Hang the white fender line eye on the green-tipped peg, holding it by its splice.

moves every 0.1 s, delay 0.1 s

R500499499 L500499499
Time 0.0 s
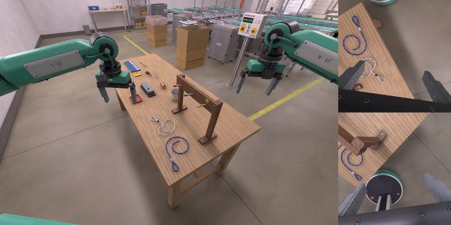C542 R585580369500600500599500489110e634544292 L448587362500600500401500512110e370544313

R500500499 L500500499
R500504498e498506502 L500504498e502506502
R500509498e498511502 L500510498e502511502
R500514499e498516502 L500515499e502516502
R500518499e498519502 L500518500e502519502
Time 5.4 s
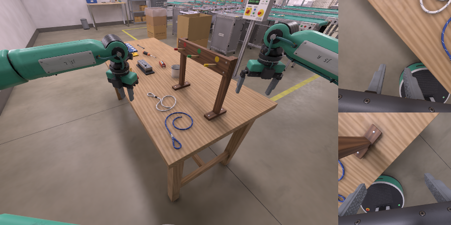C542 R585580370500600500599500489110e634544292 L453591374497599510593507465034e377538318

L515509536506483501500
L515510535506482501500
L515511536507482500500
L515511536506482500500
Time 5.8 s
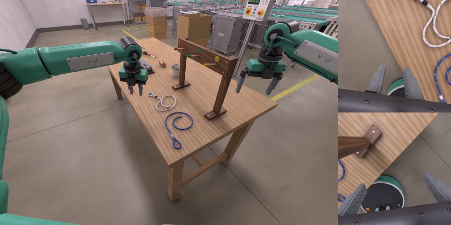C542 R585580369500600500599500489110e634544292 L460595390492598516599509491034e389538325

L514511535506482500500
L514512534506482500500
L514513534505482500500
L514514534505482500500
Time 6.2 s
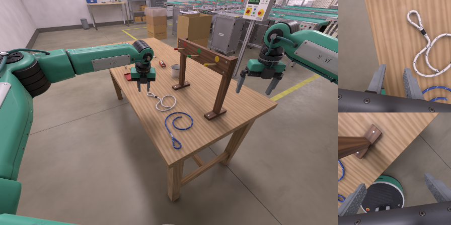C542 R585580369500600500599500489110e634544292 L466601405487597521598509518034e402541332

L514516533505481500500
L513517532505481500500
L513519531505482500500
L512521528505482500500
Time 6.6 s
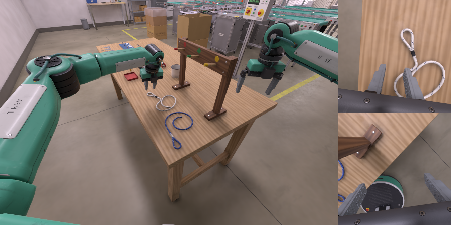C542 R585580369500600500599500489110e634544292 L472607419481596523589507545034e420546338

L510522524504482500500
L507522518504482499500
L504522511504482499500
L501518505504484499500
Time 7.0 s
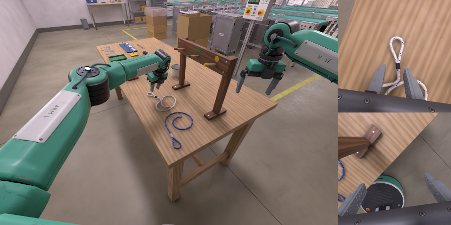C542 R585580369500600500599500489110e634544292 L477617430476595522574504567034e440555339

L500514501503488499500
L499508500
L499503498500498500500
L498499498
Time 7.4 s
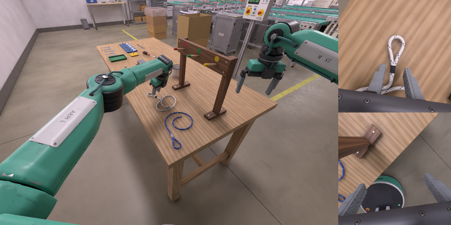C542 R585580369500600500599500489110e634544292 L477624432473594521561500579034e448560339

hold
hold
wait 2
L498498497
L497497495
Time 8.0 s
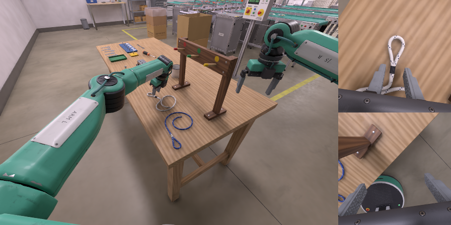C542 R585580369500600500599500489110e634544292 L477624433473594520561501579034e449560339

hold
hold
hold
hold
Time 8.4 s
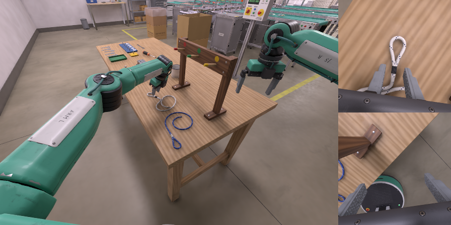C542 R585580369500600500599500489110e634544292 L477623432473594520561500579034e447560339

L499500498501500500496
L499503498
L498504498
L499505497
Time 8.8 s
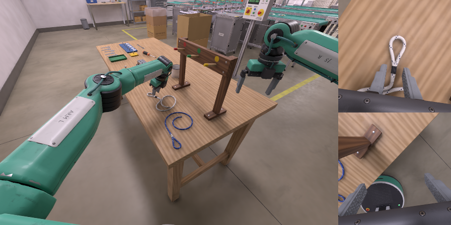C542 R585580369500600500599500489110e634544292 L477624432473594521561500579030e446560339

L499505497
L498505497500499500500
L498505498
L499505498
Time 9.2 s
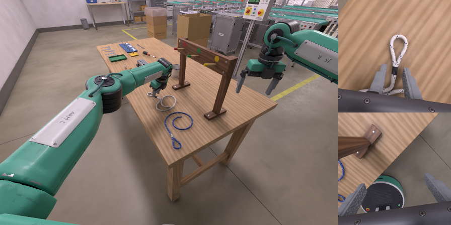C542 R585580369500600500599500489110e634544292 L477627432472594521560500580030e446561339

L499505498
L499505498
L499504498
L499504498
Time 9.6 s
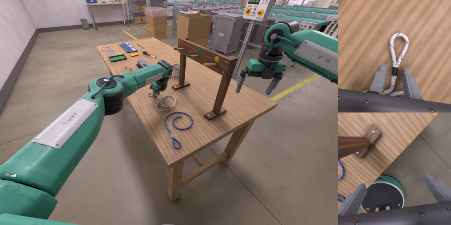C542 R585580369500600500599500489110e634544292 L477629432472594520560500580030e448563339

L498504498
L498505497
L499505497
L499505498
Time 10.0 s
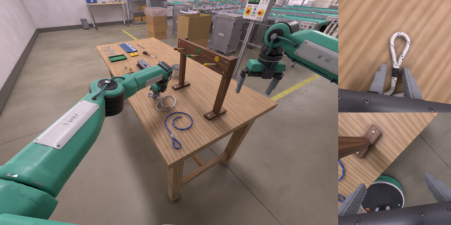C542 R585580369500600500599500489110e634544292 L477632432472594521560500580030e448564339

L499505498
L499499498
hold
hold
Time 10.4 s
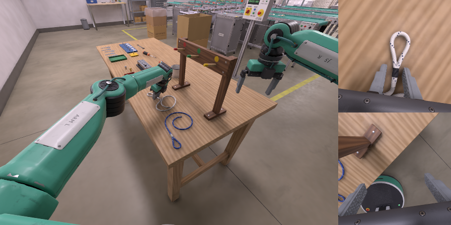C542 R585580369500600500599500489110e634544292 L477632432472594521560500580030e448565339

hold
hold
hold
L499500497500500500470
L499500498
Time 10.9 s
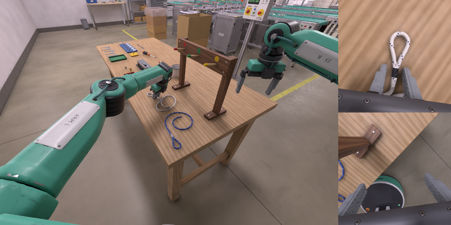C542 R585580369500600500599500489110e634544292 L477632432472594521560500580030e448565339

hold
L498498497
L498488496
L497475495
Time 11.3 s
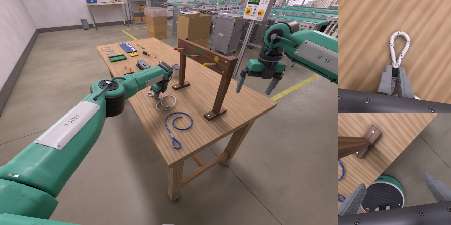C542 R585580369500600500599500489110e634544292 L477632431472594520560500580012e448565339

L498469496504505499500
L500472496508511499500
L500475496510514499500
L502477495510515499500
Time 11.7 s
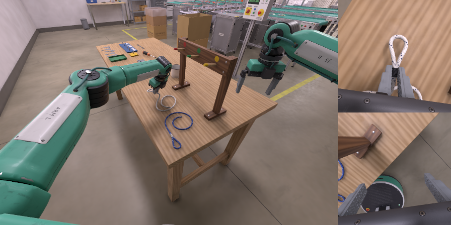C542 R585580369500600500599500489110e634544292 L477620430475592530568494573011e437556340

L503478495511516499500
L504479495511516499500
L504478494511515499500
L505479493511515499500
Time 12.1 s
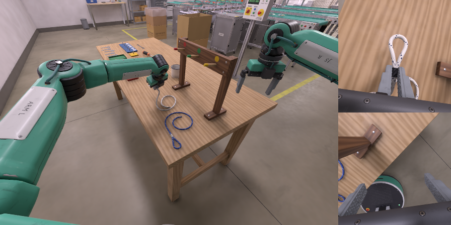C542 R585580369500600500599500489110e634544292 L479611428486586549582483554011e421549338

L506479493511515499500
L506479493511516499500
L507479492511516499500
L508479492511515499500
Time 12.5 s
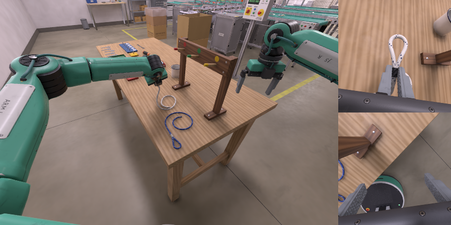C542 R585580369500600500599500489110e634544292 L482603426500577564592475531011e410544335

L509479491511515499500
L509479491511515500500
L509480491511516500500e484496493
L510481491511516499500e484497493
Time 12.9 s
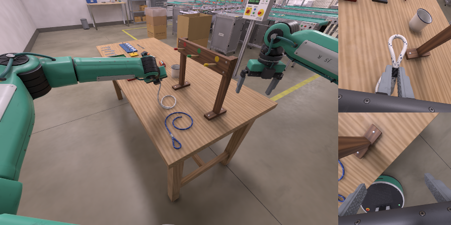C542 R585580369500600500599500489110e634544292 L486594422515565574596472505011e401542332

L510481490511515499500
L510481490511515499500
L511482490511516499500
L512483491511516499500
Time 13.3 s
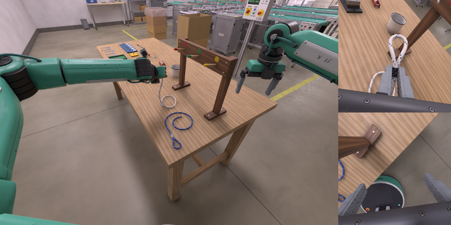C542 R585580369500600500599500489110e634544292 L490587418533553578594472479011e393541329

L511483491511515499500
L512483491511516499500
L512484491511516500500e493501496
L513485491511516499500e496502498
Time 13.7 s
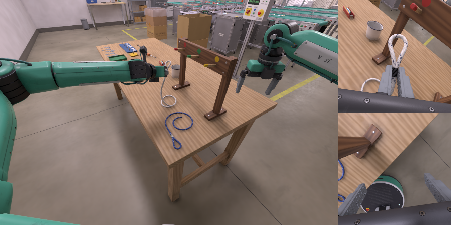C542 R585580369500600500599500489110e634544292 L495580415552540576586476454011e388543326

L513485492511515499500
L513485493511515499500
L513486493511516499500e499511501
L513487494511516499500e501510502
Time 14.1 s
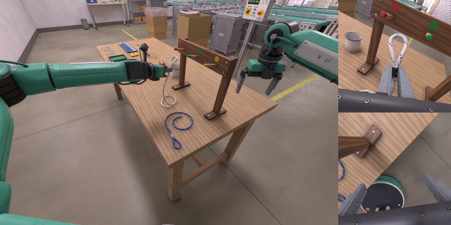C542 R585580369500600500599500489110e634544292 L501574412568528568573485433011e386544325

L513488495511515499500e504505503
L514488495511515499500
L513490496509512500500
L511491498507509500500
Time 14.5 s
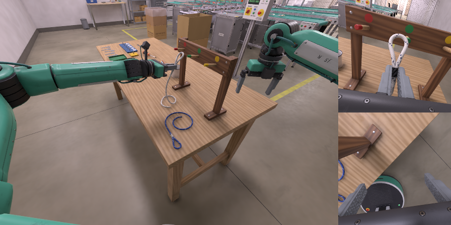C542 R585580369500600500599500489110e634544292 L507569410582517554556496417011e386546326

L506494498504505500500
hold
L499499499
hold
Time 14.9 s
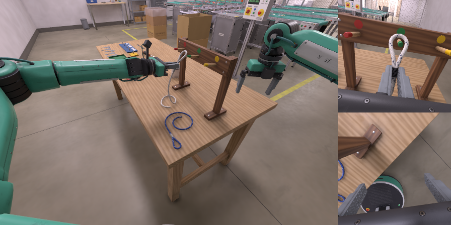C542 R585580369500600500599500489110e634544292 L509567410585515550551500414011e389543326

hold
hold
L501499499
L501499500
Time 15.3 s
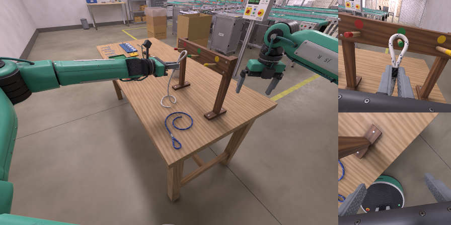C542 R585580369500600500599500489110e634544292 L509568410585515550551500414011e389543326

hold
hold
hold
hold
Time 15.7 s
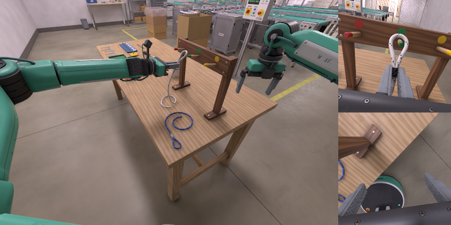C542 R585580369500600500599500489110e634544292 L509568411585515550551500414011e389543327

hold
L506503498501500497500
L511506497503500495500
L513507501504500494500
L514505505503500494500
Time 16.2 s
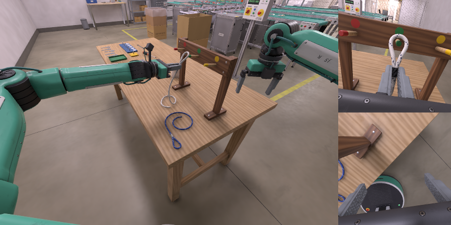C542 R585580369500600500599500489110e634544292 L513569410586510550551500414011e390551328

L515504507502500496500
L516503507502500497500
L515503508502500497500
L515503507502500497500
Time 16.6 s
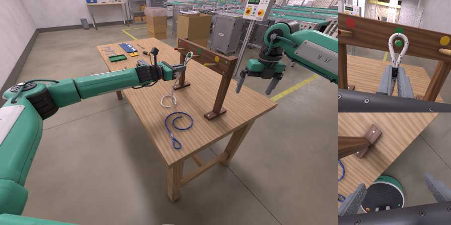C542 R585580369500600500599500489110e634544292 L519571414586503550550500414011e395562331

L514504507502500497500
L513504507502500497500
L509505505
L505506502501499498500e509508502
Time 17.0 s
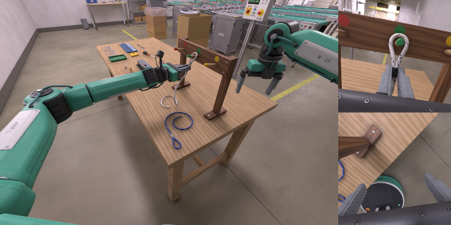C542 R585580369500600500599500489110e634544292 L525573417587498550550500413011e402569333

Le505505501
L500501499
hold
hold
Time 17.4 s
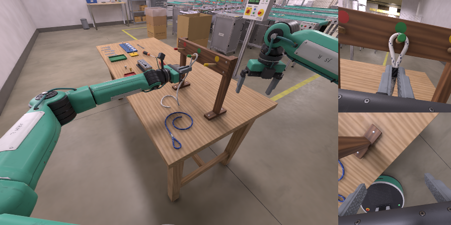C542 R585580369500600500599500489110e634544292 L526575418586497551551500414011e404572333

L499499498500501500540
L499499498500500500540
L499499499500500500540
L500499499500500500521
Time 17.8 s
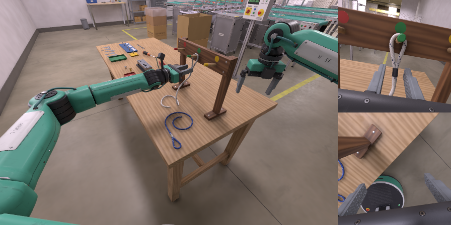C542 R585580369500600500599500489110e634544292 L526575418586497551551500414045e404571333

L499498499
hold
L498499498
L492499494
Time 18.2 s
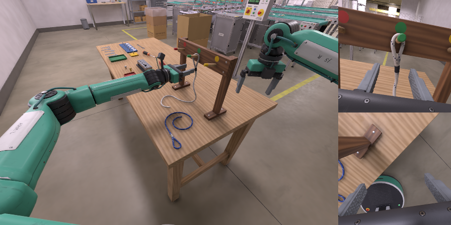C542 R585580369500600500599500489110e634544292 L526575418586497551551500414055e404571333

L485499490
L475499485
L469499481
L467499479
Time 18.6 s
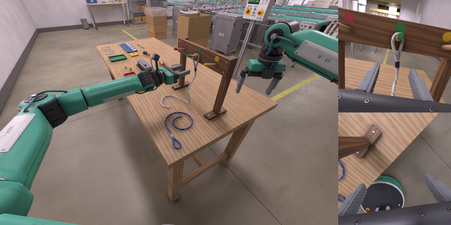C542 R585580369500600500599500489110e634544292 L518575413586497551551500414055e397572331

L468499479
L474499483
L480499488
L490499493
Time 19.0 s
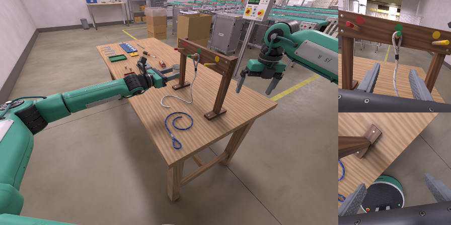C542 R585580369500600500599500489110e634544292 L506575406586497551551500414055e384573324

L497499496
hold
hold
hold
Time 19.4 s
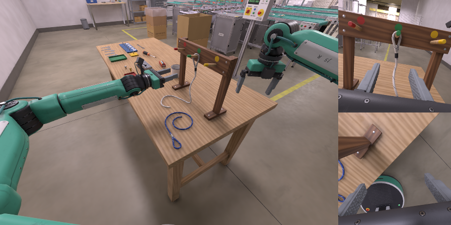C542 R585580369500600500599500489110e634544292 L504575405586497551551500414055e381573322

hold
hold
hold
L500499499
hold
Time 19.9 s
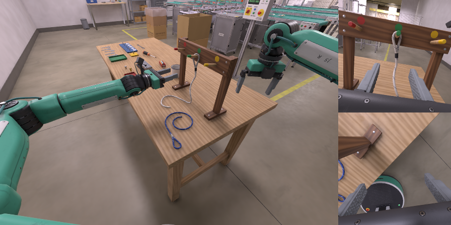C542 R585580369500600500599500489110e634544292 L504575405586497551551500414055e381573322

hold
hold
hold
hold
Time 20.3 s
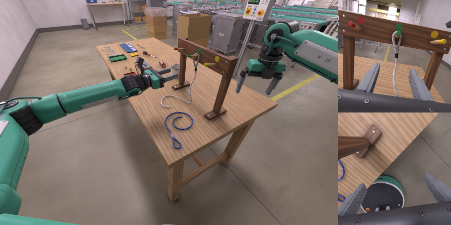C542 R585580369500600500599500489110e634544292 L504575405586497551551500414055e381573322

hold
hold
hold
hold
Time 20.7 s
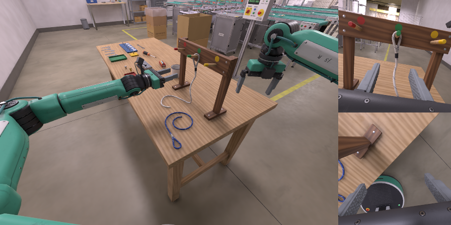C542 R585580369500600500599500489110e634544292 L504575405586497551551500414055e381573322

done
